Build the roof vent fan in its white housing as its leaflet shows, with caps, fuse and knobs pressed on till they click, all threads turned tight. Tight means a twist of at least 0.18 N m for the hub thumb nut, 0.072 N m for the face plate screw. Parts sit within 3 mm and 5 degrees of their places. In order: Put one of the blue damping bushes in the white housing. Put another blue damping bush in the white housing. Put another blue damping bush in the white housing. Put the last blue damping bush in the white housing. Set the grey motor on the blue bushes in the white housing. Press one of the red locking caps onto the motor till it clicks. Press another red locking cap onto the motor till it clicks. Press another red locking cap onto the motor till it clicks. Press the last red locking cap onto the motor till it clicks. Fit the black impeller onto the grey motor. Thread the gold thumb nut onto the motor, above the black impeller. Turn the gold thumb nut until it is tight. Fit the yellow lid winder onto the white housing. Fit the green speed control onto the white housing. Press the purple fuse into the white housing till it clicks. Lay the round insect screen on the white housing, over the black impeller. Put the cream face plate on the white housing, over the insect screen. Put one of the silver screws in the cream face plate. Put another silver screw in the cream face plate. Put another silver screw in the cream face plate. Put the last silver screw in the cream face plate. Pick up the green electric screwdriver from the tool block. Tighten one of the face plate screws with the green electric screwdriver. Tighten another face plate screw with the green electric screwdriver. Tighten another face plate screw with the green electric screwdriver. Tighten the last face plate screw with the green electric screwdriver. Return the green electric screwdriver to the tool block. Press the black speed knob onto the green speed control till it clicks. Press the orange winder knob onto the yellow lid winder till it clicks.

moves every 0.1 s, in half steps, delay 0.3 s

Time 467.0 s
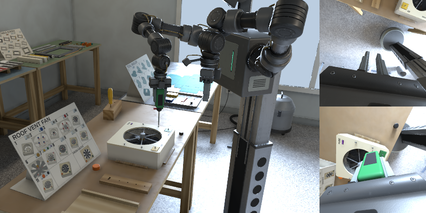C522 R505658656500600500598500521042e477563703 L548608538500600500527500596020e600528506

hold
R500514500
hold
hold
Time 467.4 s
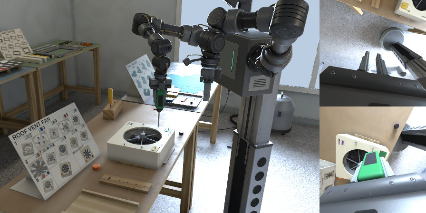C522 R505658656499600501598501521042e477564702 L548608538500600500527500596020e600528506

hold
hold
R500514500
hold
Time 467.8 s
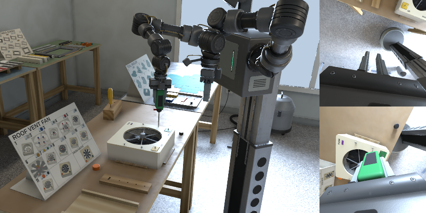C522 R505658656500600501598500521042e477564702 L548608538500600500527500596020e600528506

hold
hold
hold
R500514500
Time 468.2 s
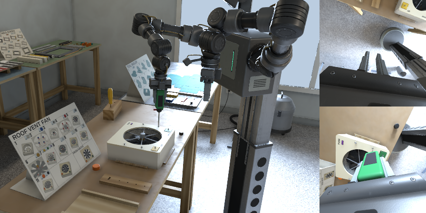C522 R505659656500600501598500521042e477564702 L548608538500600500527500596020e600528506

hold
hold
hold
hold
